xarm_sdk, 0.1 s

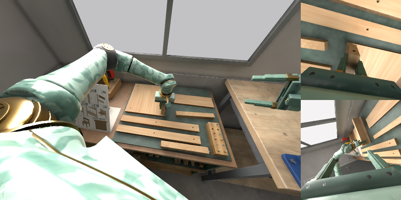R 566 -128 348, 0 93 -37, 0 -37 -93, 98. L 498 188 84, 0 1 -100, -42 91 0, 22. Base. Head 33 49. Camera 126 43 613, 54 36 -76, 55 -83 0
right.set_servo_cartesian([566.3, -128.4, 348.2, -111.4, -0.2, 0.1])
right.set_gripper_position(755)
left.set_servo_cartesian([498.3, 188.0, 84.0, 179.7, 0.2, -155.3])
left.set_gripper_position(168)
base.move(0.0, 0.0, 0.0)
head.move(33.4, 49.3)

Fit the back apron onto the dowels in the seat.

right.set_servo_cartesian([566.6, -128.4, 348.2, -111.4, -0.3, 0.1])
left.set_servo_cartesian([498.3, 188.8, 83.5, 179.8, -0.4, -155.3])
left.set_gripper_position(292)
